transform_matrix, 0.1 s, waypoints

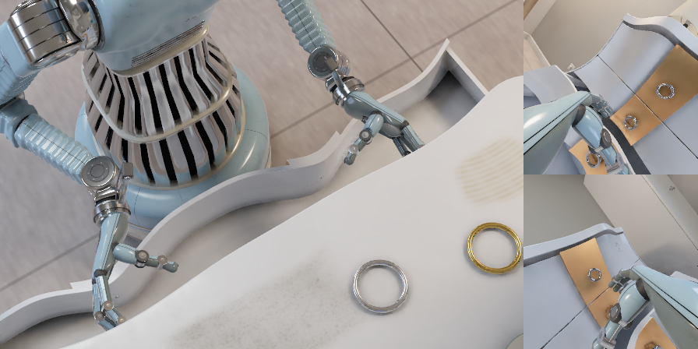R 522 -257 656, 84 50 -20, 53 -82 21, 108, tips 16 23 126, 25 155 127, 7 155 127, -11 156 122, -28 156 103. L 503 237 570, 64 -76 -11, -76 -65 4, 108, tips 16 -23 126, 25 -155 127, 7 -155 127, -11 -156 122, -28 -156 103. Camera 1054 -292 2020, -41 20 -89, 52 85 -5
right matrix: 0.062 0.534 0.843 0.522 0.285 -0.819 0.498 -0.257 0.957 0.209 -0.203 0.656; gripper: 0.108; thumb: 0.016 0.023 0.126; index: 0.025 0.155 0.127; middle: 0.007 0.155 0.127; ring: -0.011 0.156 0.122; little: -0.028 0.156 0.103
left matrix: 0.096 -0.759 0.644 0.503 -0.057 -0.650 -0.758 0.237 0.994 0.036 -0.106 0.570; gripper: 0.108; thumb: 0.016 -0.023 0.126; index: 0.025 -0.155 0.127; middle: 0.007 -0.155 0.127; ring: -0.011 -0.156 0.122; little: -0.028 -0.156 0.103

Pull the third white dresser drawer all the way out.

right matrix: 0.062 0.534 0.843 0.522 0.285 -0.819 0.498 -0.257 0.957 0.210 -0.203 0.656
left matrix: 0.053 -0.781 0.622 0.509 -0.167 -0.621 -0.766 0.223 0.985 -0.063 -0.163 0.569; gripper: 0.095; thumb: 0.016 -0.033 0.128; index: 0.025 -0.143 0.127; middle: 0.007 -0.143 0.127; ring: -0.011 -0.144 0.122; little: -0.028 -0.147 0.106
